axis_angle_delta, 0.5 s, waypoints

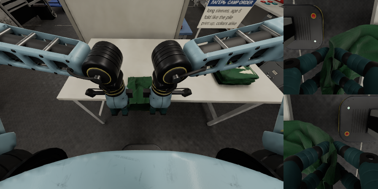R 285 -57 177, 2 0 -100, -100 0 -2, 0, tips 19 -7 132, 19 9 133, -19 8 134, -19 -8 133. L 284 77 175, 2 0 -100, 100 0 2, 0, tips 18 9 130, 19 -7 130, -19 -9 131, -19 8 130. Base. Head 0 57. Camera 123 0 528, 54 0 -84, 0 -100 0

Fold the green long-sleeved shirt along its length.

right position: 2.6 0.0 1.9; rotation: -0.01 1.00 0.00 0.6; thumb: 0.0 2.7 -1.7; index: 0.0 -4.0 -3.0; middle: 0.0 -4.1 -3.2; ring: 0.0 4.1 -3.1
left position: 2.6 0.2 1.9; rotation: 0.00 1.00 -0.04 0.6; thumb: 0.0 -2.2 -1.3; index: 0.0 3.2 -2.3; middle: 0.0 3.3 -2.3; ring: 0.0 -3.2 -2.2
base: 0.0 0.0 0.0
